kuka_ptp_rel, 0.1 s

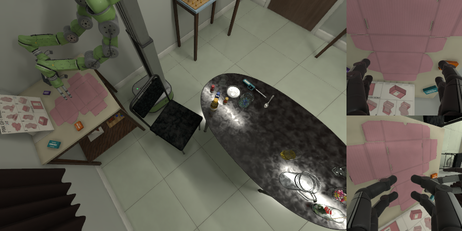R joints 15 32 26 52 101 -154 -26, 614 -200 208, 0 56 -83, 0 83 56, 26, tips 18 -21 147, 18 21 146, -18 21 146, -18 -21 146. L joints -23 26 34 48 28 -113 -25, 659 -1 168, 31 4 -95, -12 99 0, 126, tips 18 74 147, 18 -74 147, -18 -74 147, -18 74 147. Torso joints 741. Base. Camera 209 1085 1092, -12 -34 -93, -79 60 -13

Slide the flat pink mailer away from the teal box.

R: PTP_REL {A1 0.01, A2 -0.04, A3 -0.08, A4 0.16, A5 0.06, A6 -0.06, A7 0.06}
R: GRIP(26.0)
L: PTP_REL {A1 -0.02, A2 0.04, A3 -0.40, A4 0.50, A5 0.09, A6 -0.19, A7 0.10}
SET_torso({t1 -9.9})
